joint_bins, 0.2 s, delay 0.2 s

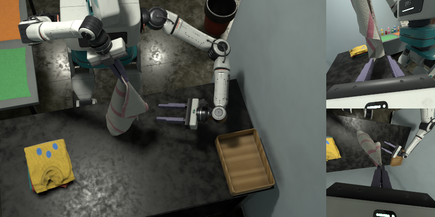R joints 139 4 -85 53 -53 97 -118, 436 64 544, 23 38 -90, -6 93 37, 3. L joints 64 63 -71 76 154 -91 -98, 425 222 192, -25 -93 -26, -97 26 0, 51. Torso joints 283. Base. Camera 1182 7 1882, -41 12 -90, 13 99 7

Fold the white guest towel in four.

124 125 132 119 131 134 114 0 127 130 128 131 128 129 127 103 128 128 128 128
